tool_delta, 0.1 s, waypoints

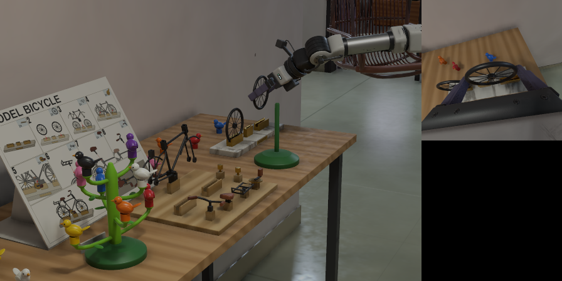R 143 494 2043, -68 62 39, 50 1 87, 103. Camera 637, -1 30 95, 100 2 0

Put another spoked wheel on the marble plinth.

R494542528502499499490
